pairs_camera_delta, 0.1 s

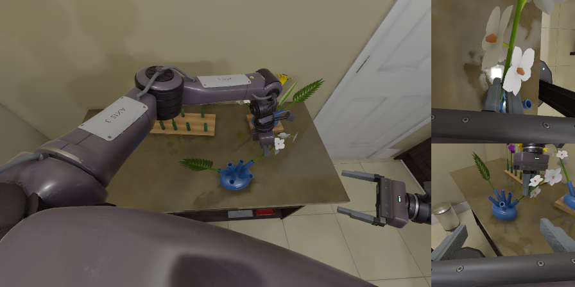R 371 137 505, -83 -14 55, 45 -74 49, 110. L 198 32 686, 23 73 64, -5 66 -75, 7. Base. Camera 746, 0 -55 -83

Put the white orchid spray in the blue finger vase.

L: position x=-7 y=+8 z=+8 rotation rx=+0.0 ry=-0.7 rz=+0.4 grip=+1 | base forward=+0 left=+0 turn_left=+0.0
